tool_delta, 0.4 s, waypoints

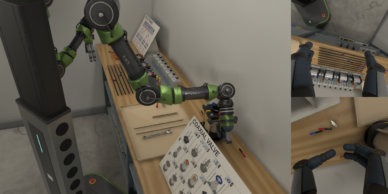R 369 800 851, 5 100 1, -7 -1 100, 16, tips 0 -17 129, 12 17 130, -12 16 130. L -360 657 1492, 0 100 0, -44 0 90, 126, tips 0 75 145, 12 -74 147, -12 -74 147. Base. Camera 1780, 0 55 83, 100 -1 0

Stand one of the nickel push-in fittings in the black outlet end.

R516478538499496586502t500499501i500501500m500501500 L500500500 B500500500
